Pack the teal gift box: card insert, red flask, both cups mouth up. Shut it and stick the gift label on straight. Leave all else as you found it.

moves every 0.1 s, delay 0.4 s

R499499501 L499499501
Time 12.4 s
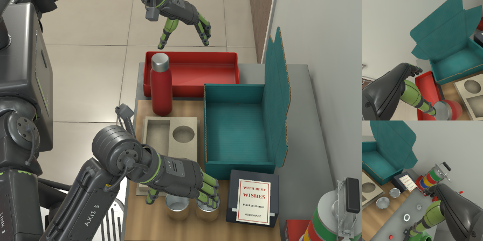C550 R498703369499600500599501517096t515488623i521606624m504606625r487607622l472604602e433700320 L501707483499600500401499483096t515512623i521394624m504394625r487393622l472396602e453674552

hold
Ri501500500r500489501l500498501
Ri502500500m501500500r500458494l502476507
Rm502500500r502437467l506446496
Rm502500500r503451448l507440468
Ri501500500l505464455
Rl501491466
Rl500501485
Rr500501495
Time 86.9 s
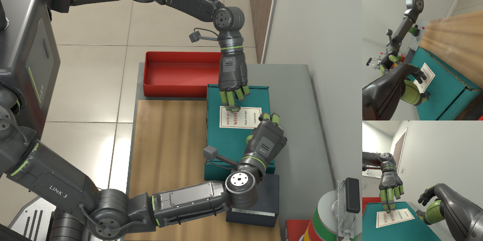C550 R547732433509559580559432544019t515530624i524563625m506564625r490540566l478540559e457734373 L535744466534594489527501596032t515476625i524427626m506431625r490460566l479461560e471701542

L499495482
L498498471
L497503477
L499505491
L500500500
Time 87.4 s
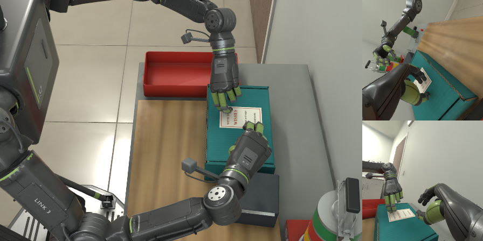C550 R537724421509559580559432544019t515530624i524563625m506564625r490540566l479539560e450736362 L531745465534594490527501596030t515476625i524431625m506431625r490460566l479461560e470701544

L505495501
L520495500i500498501
L531498498i500499500
L522503499e509497481
L507505499i500501500
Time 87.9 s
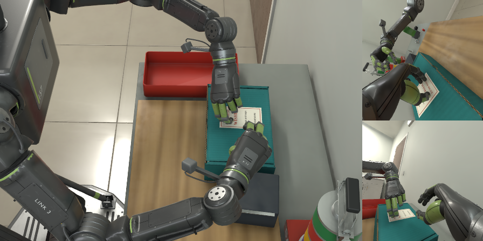C550 R537724421509559580559432544019t515530624i524563625m506564625r490540566l479539560e450736362 L531745456534594490527501596029t515476625i524432625m506431625r490460566l479461560e473702538

L501500501
L504495502
L520495501
L531498498
L522504498
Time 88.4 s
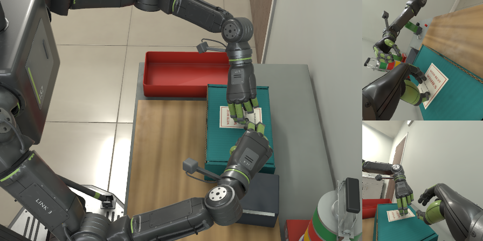C550 R537725421509559580559432544019t515530624i524563625m506564625r490540566l479539560e450736362 L541745455534594489527501596030t515476625i524431625m506431625r490460566l479461560e476701531

L506506499
L498500503
L498496509i500498500
L500496522
L501498531500500500500
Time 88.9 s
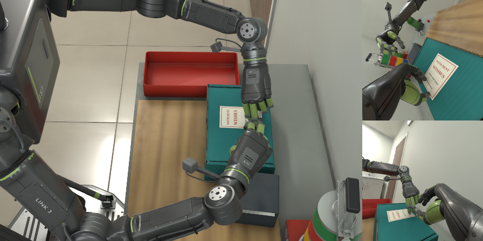C550 R537725421509559580559432544019t515530624i524563625m506564625r490540566l479539560e450736362 L551745455533594489527501596030t515476625i524431625m506431625r490460566l479461560e480699521

L499504523
L498507509
hold
L499505501
hold
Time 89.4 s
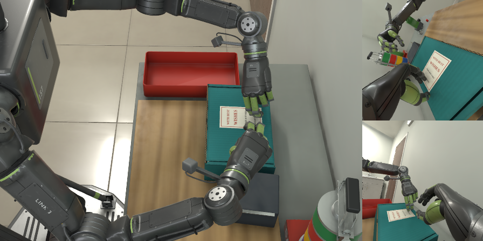C550 R537725421509559580559432544019t515530624i524563625m506564625r490540566l479539560e450736361 L551744462534594490527501596030t515476625i524431625m506431625r490460566l479461560e479699525

Li501500501
hold
Li501499501
R500499501
R500499502 Li501499501
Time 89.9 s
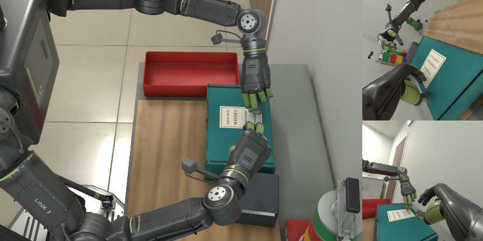C550 R537724421509559580559432544019t515530624i524563625m506564625r490540566l479539560e450736362 L551745464534593489527502596030t515476625i523431625m506431625r490460566l479461560e478700526

hold
Li502498501
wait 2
L498494503i501498500e502493501
L498482505
L496473512
L490473522i499501500
L486474536
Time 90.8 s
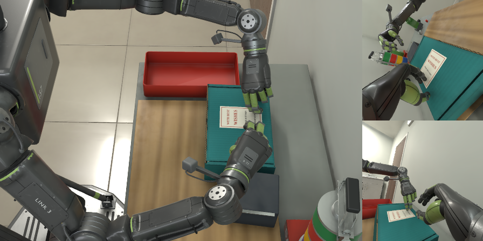C550 R537724422509559580559432544019t515530624i524563625m506564625r490540566l479539560e450736362 L551745464534593488527502596030t515476625i524432626m506431625r490460566l479461560e478700526

L484477546
L483479550e483490535
L483480548
L486482540
L489486530
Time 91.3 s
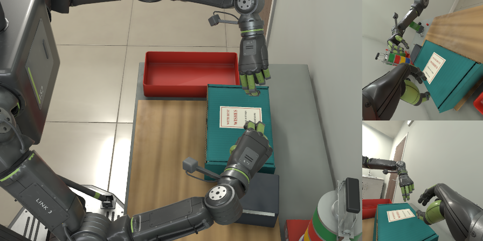C550 R537724422509559580559432544019t515530624i524563625m506564625r490540566l479539560e450736362 L548734474534593490527501596030t515476625i524430626m506431625r490460566l479461560e476695536

L493492516
hold
hold
hold
hold
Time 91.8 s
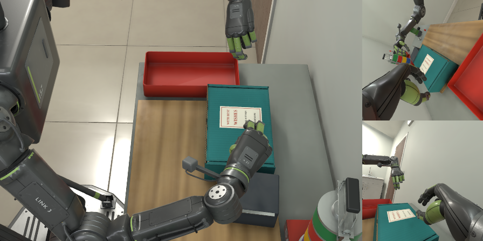C550 R537724422509559580559432544019t515530624i524563625m506564625r490540566l479539560e450736362 L541724497534593489527501596030t515476625i524431626m506431625r490460566l479461560e467691552

hold
R498499499 L498498500
hold
R498499499
hold
hold
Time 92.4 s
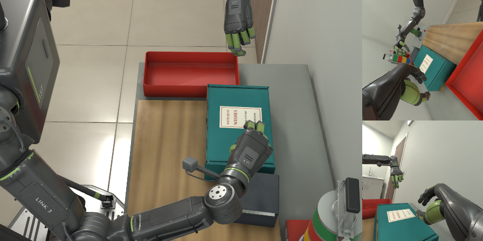C550 R537724422509559580559432544019t515530624i524563625m506564625r490540566l479539560e450736362 L541724498534594490527501596030t515476625i524431626m506431625r490460566l479461560e466691552

hold
L498499499
hold
hold
hold
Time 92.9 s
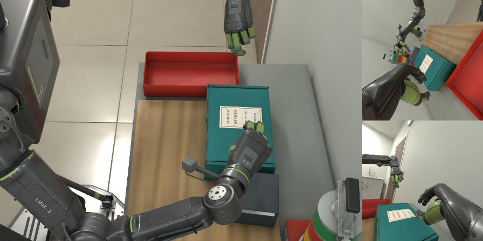C550 R537725422509559580559432544019t515530624i524563625m506564625r490540566l479539560e450736362 L541724498534594490527501596030t515476625i524431626m506431625r490460566l479461560e466691552

L499499500
hold
hold
hold
hold
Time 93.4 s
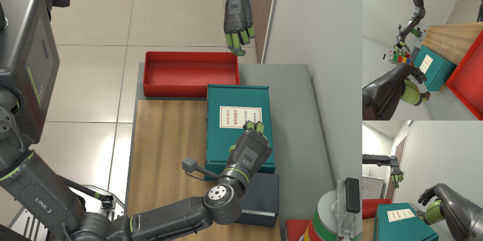C550 R537725422509559580559432544019t515530624i524563625m506564625r490540566l479539560e450736362 L541724498534594490527501596030t515476625i524431626m506431625r490460566l479461560e466691552

done
